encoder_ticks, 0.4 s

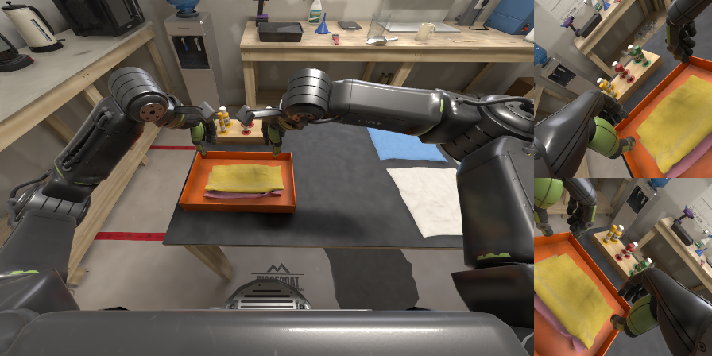R joints 94 28 -84 112 -118 80 -113, 474 -14 154, 1 1 -100, 95 32 1, 34, tips 15 23 124, 21 71 126, 4 71 125, -12 72 122, -27 74 109. L joints 60 41 -40 119 53 -99 41, 482 169 153, 1 0 -100, -97 23 -1, 33, tips 15 -23 124, 21 -71 126, 4 -71 125, -13 -71 122, -28 -73 109. Torso joints 354. Base. Head 0 52. Camera 98 1 495, 61 0 -79, 0 -100 0
3123,2371,1090,3325,710,2956,763,34,15,23,124,21,71,126,4,71,125,-12,72,122,-27,74,109,2734,2519,1588,3403,2653,927,2515,33,15,-23,124,21,-71,126,4,-71,125,-13,-71,122,-28,-73,109,354,0,0,2048,2048,2640

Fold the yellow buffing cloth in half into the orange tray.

3098,2372,1068,3370,663,2956,809,43,15,17,124,21,76,126,4,76,125,-12,77,121,-27,79,109,2680,2544,1584,3462,2623,949,2543,44,15,-17,124,21,-76,126,4,-76,125,-13,-76,122,-27,-79,109,354,0,0,2048,2049,2640
